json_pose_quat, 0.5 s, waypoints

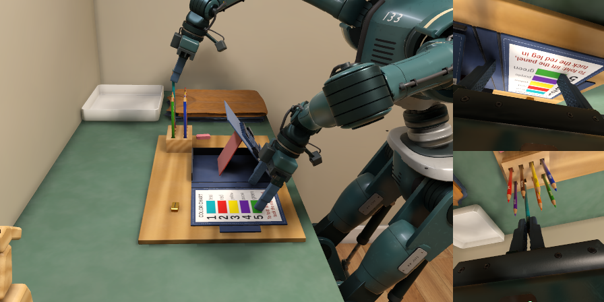R 602 -188 213, 38 0 -93, 0 100 0, 7. L 403 136 31, 48 0 -88, 0 100 0, 109. Base. Camera 546 1025 545, -7 -91 -42, -100 6 3
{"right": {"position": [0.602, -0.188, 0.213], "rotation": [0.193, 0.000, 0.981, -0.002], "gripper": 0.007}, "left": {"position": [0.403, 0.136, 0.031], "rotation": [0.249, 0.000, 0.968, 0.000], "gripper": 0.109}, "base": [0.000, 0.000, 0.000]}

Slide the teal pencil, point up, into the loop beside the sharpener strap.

{"right": {"position": [0.598, -0.183, 0.323], "rotation": [0.183, -0.003, 0.983, 0.000], "gripper": 0.000}, "left": {"position": [0.403, 0.136, 0.024], "rotation": [0.244, 0.000, 0.970, 0.001], "gripper": 0.110}}
